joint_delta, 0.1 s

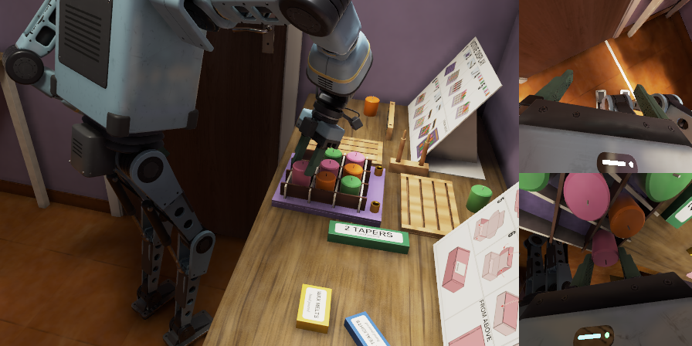R joints 52 110 -84 129 -91 64 34, 107 -481 893, -36 10 -93, -28 -96 0, 45. L joints -36 8 -10 109 0 -25 3, 138 196 638, 52 -16 -84, -18 -98 7, 110. Torso joints 491. Base. Camera -601 -1012 1447, 60 57 -55, 70 -71 3

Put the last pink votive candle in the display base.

R491482490488485484508490 B500500500
